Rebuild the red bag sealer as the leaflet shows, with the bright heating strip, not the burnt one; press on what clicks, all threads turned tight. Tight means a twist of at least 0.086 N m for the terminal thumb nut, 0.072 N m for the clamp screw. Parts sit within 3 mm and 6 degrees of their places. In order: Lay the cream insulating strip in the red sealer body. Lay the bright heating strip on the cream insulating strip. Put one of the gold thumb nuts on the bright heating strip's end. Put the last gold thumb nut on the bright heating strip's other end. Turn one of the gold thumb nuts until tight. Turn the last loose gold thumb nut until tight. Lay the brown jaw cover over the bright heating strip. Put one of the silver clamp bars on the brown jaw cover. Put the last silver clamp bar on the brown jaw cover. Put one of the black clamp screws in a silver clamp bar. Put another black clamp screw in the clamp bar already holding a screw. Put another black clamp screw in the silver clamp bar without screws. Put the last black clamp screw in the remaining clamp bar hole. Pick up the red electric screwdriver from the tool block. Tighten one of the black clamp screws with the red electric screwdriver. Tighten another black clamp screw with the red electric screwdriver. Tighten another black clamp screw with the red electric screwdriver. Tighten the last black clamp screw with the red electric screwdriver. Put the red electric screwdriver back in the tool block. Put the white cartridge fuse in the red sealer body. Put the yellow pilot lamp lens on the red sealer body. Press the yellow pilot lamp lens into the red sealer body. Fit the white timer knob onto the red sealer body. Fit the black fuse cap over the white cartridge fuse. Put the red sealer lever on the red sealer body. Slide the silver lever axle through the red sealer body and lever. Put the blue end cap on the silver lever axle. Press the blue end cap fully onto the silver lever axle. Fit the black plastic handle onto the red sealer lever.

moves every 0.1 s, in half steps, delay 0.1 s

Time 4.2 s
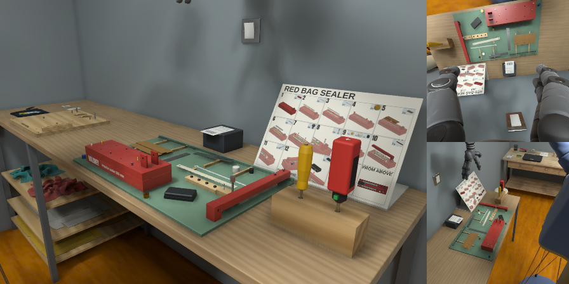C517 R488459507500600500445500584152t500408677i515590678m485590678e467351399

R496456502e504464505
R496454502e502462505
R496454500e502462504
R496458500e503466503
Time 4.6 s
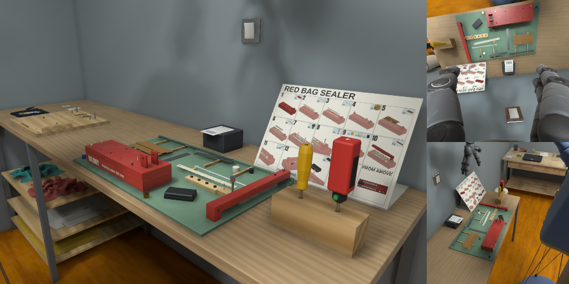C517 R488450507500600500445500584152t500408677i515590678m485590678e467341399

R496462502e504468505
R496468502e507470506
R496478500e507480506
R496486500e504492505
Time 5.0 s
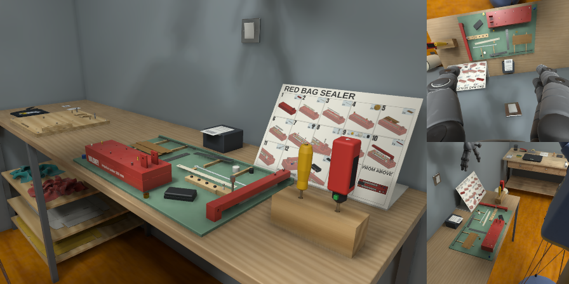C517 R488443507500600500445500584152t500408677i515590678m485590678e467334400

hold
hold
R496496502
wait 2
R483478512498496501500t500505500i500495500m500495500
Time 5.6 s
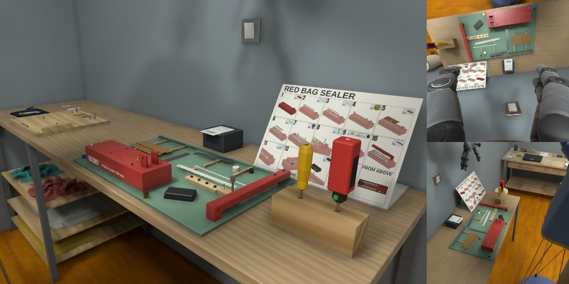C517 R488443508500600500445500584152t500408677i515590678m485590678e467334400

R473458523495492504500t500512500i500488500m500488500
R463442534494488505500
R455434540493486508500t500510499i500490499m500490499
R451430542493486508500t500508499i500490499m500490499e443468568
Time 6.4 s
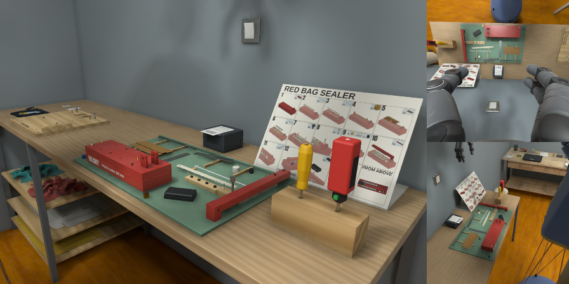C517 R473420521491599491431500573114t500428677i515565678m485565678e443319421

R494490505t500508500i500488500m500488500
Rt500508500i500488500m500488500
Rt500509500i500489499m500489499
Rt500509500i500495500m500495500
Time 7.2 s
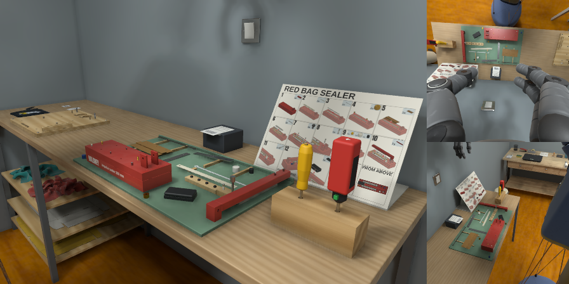C517 R471417522490599491430500572075t500449677i515546677m485546677e442318423

R494496501t500502499i500499500m500499500
Rt500511499i500494500m500494500
Rt500502499i500504500m500504500
hold
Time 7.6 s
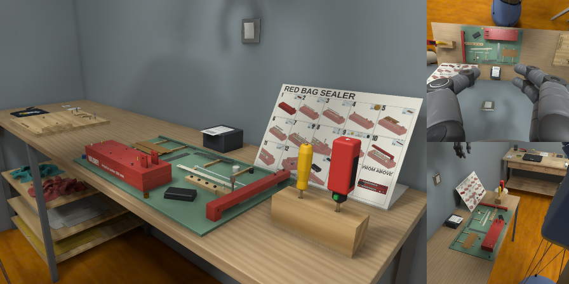C517 R471417523490599491430500572065t500454676i515542677m485542677e441318422

Ri500504500m500504500
hold
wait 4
R498498501
R500500500
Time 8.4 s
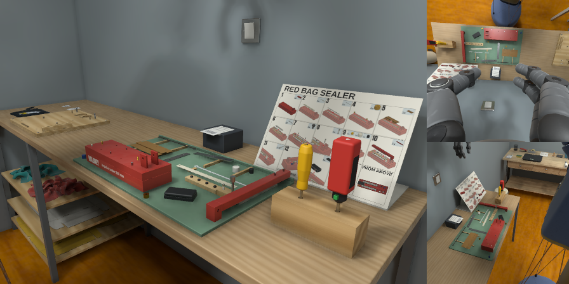C517 R471417523490599491430500572070t500453676i515545677m485545677e441318423

R497500499
R496498500
hold
R496500500t500503495i500497495m500497495
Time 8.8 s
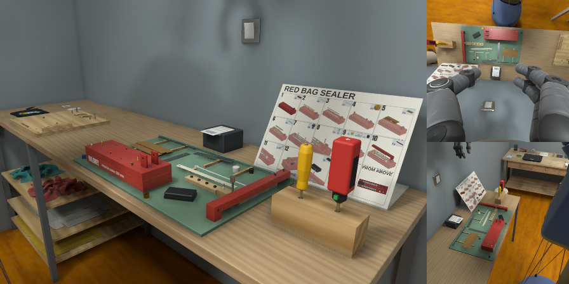C517 R471417522490599491430500572070t500453676i515545677m485545677e442318422

R498520495499504498500t500508490i500489483m500489483
R500548489499512498500t500511484i500489484m500489484
R502572484499518498500t500511487i500490489m500490489
R505588478501524497500t500507492i500490497m500490497
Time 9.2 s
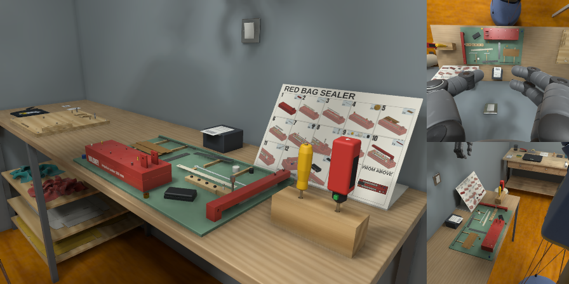C517 R472427520491599491436501577046t500465661i515533661m485533661e450324419

R503596477500526496500t500504497i500494499m500494499e570556475
R503602477500526496500t500503500i500495500m500495500e563558480
R501600478500526496500t500505501i500496500m500496500e562562481
R501600478501528497500t500506501i500496500m500496500e562566481
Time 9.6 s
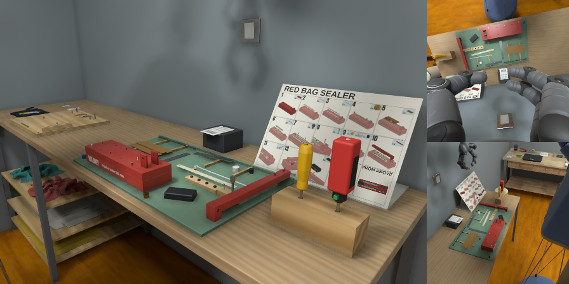C517 R474449515492599492453503588033t500470659i515526660m485526660e464336414

R503602477501528497500t500504499i500500499m500500499e558568483
R504604474500526496500t500507497i500496498m500496498e554570484
R504602474500526496500t500499500i500499500m500499500e552570483
R505602476501526497500t500503499i500495499m500495499e549570487
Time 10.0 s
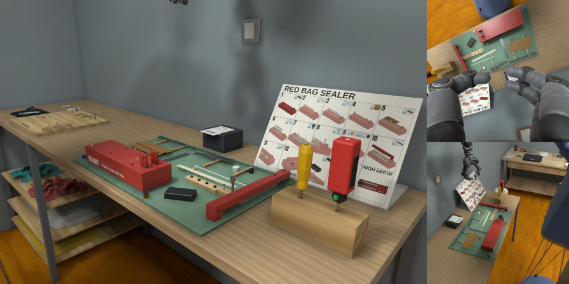C517 R476472510493600494472504596024t500476657i515523659m485523659e475350410

R505602476501526497500t500499501i500500501m500500501e544570487
R505602476502526495500t500503500i500498500m500498500e541570488
R503602477502528495500t500499501i500502501m500502501e538572487
R505602476501528497500e536574488
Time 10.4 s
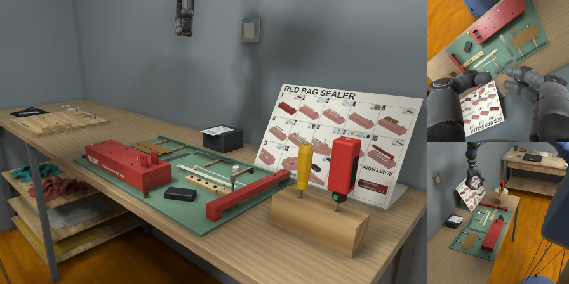C517 R478495505494600496493504600022t500477658i515521659m485521659e484364408

R505604476501526497500e533576491
R505600476501526497500e531574490
R504602474501528497500e530578489
R504602474503528497500e527578488
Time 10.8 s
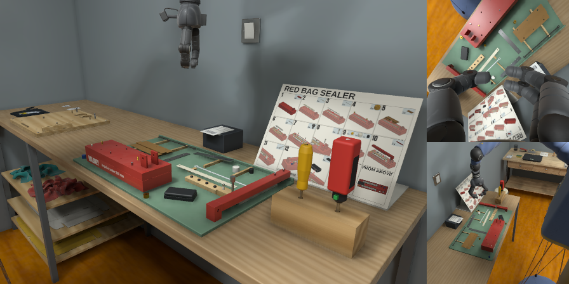C517 R480519499494600497513504599025t500475658i515523660m485523660e490380406

R505602476503526497500e524578489
R505602476503526497500e522582490
R505604476501528497500e520584491
R505602476501528497500e517584490
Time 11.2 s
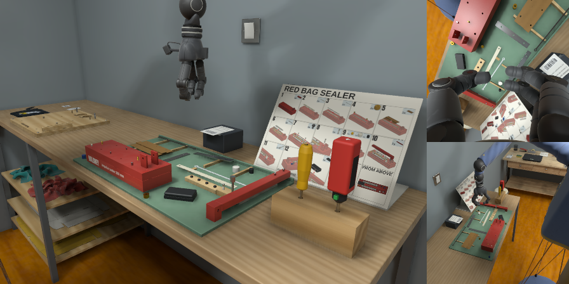C517 R482542494495600499534503594025t500475658i515523660m485523660e495397404

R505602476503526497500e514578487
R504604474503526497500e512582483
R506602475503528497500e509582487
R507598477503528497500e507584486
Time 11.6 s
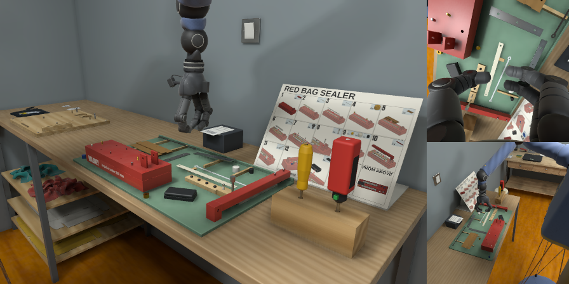C517 R484565489497600500552501585025t500475658i515523660m485523660e497414402

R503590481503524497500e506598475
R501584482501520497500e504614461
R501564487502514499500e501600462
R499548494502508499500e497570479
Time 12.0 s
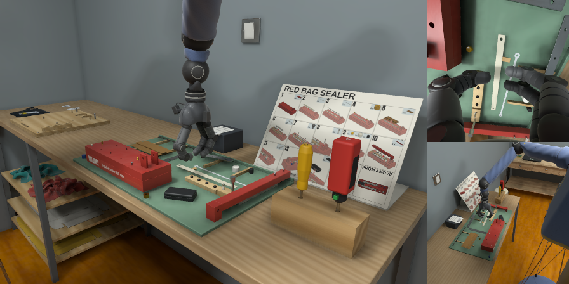C517 R485584485497600501565501576025t500475658i515523660m485523660e498435396

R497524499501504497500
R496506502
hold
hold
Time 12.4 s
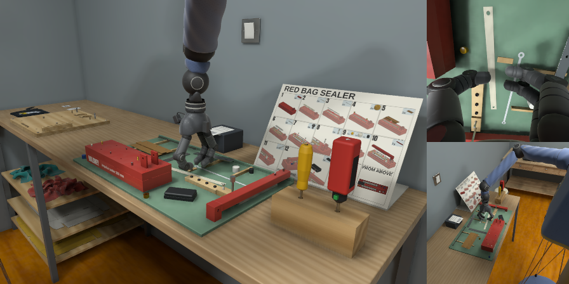C517 R485587485498600502566500575025t500475658i515523660m485523660e498438395

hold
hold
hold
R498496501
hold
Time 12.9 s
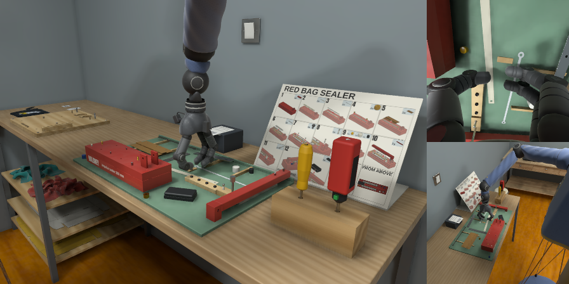C517 R485587485498600502566500575025t500475658i515523660m485523660e498438395

hold
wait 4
R491492509503502497500t500492500i500508500m500508500
R481484517506502493500t500486505i500517508m500517508
R477480521507502490500t500482514i500523518m500523518
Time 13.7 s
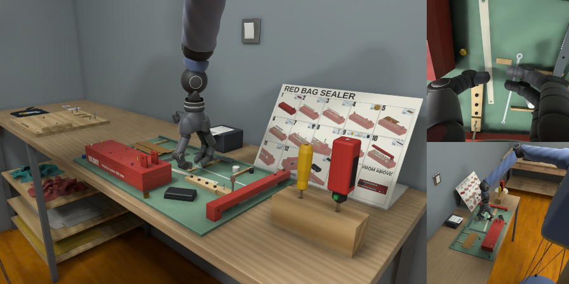C517 R484586487501600504567496574038t500469659i515529662m485529662e498438395

R477480521507504490500t500483517i500518516m500518516
R477482521507504492500
R479482521507502492500i500503503m500503503e500496504
R479482521507502492500e499496507
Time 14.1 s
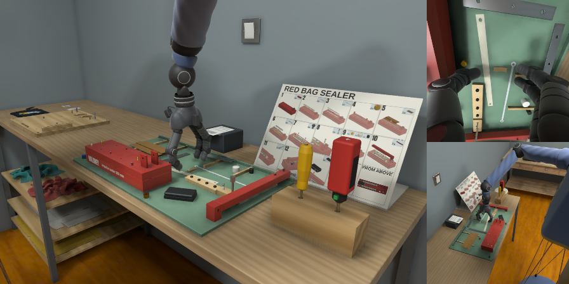C517 R479582491507599509568488572073t500452677i515548678m485548678e498437396

R477480521507504492500e498498510
R477482521507504492500t500498499
R475484522507502490500t500498500
R478488523507502490500
